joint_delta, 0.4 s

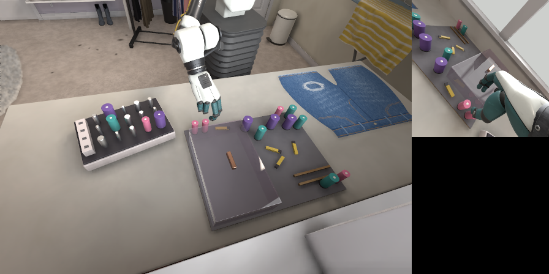R joints 47 37 86 42 -88 -9, 603 -449 135, 1 0 -100, 99 14 1, 46, tips 15 16 124, 24 78 125, 6 77 125, -10 40 66, -22 39 59. Torso joints 227. Base. Camera 994 -689 621, -49 31 -82, 44 90 8

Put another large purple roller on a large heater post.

R542360494424451425500t500500500i500500500m500500500r500500500l500500500 B500500500
